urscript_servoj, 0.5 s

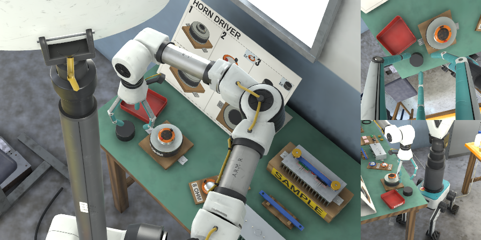R joints 108 17 -103 86 -80 80 64, 545 51 105, 0 0 -100, -100 -5 0, 66, tips 0 -39 200, 34 20 200, -34 20 199. Torso joints 246. Camera -304 -195 1630, 50 6 -87, 19 -98 3
servoj([1.8793, 0.3001, -1.7998, 1.5012, -1.3990, 1.4044, 1.1148])
rq_move(159)
set_thumb([0.000, -0.039, 0.200])
set_index([0.034, 0.020, 0.200])
set_middle([-0.034, 0.020, 0.199])
set_torso([0.246])

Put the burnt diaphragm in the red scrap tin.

servoj([1.9374, 0.5211, -1.8945, 1.6801, -1.3961, 1.3481, 2.1556])
set_index([0.033, 0.020, 0.200])
set_middle([-0.035, 0.020, 0.199])
